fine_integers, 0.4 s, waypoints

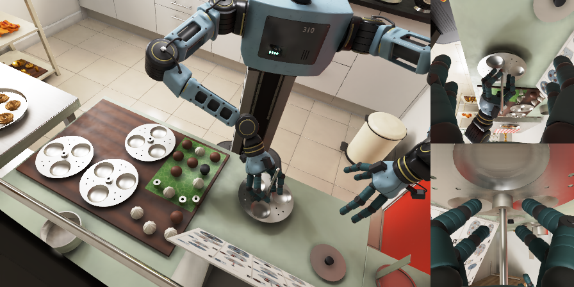R 523 -12 59, 53 46 -71, -65 76 0, 44, tips 19 -31 131, 19 30 131, -19 24 131, -19 -24 131. L 566 171 190, -10 -37 -92, 97 -26 0, 112, tips 19 66 131, 19 -66 131, -19 -66 131, -19 66 131. Base. Camera 973 -187 776, -65 -1 -76, -12 99 9
52334,-1153,5874,-8301,22355,3488,4445,1870,-3059,13063,1857,3006,13093,-1857,2447,13054,-1857,-2446,13055,56596,17126,18964,22738,17488,-4489,11170,1857,6610,13104,1857,-6609,13104,-1857,-6610,13104,-1857,6610,13103,0,0,0

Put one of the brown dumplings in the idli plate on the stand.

49280,-9251,9488,-8660,22236,3620,4415,1870,-3012,13070,1857,3011,13084,-1857,2899,13041,-1857,-2936,13046,56557,17126,19003,22742,17494,-4477,11170,1857,6610,13104,1857,-6608,13104,-1857,-6608,13104,-1857,6613,13101,-23,-12,-1
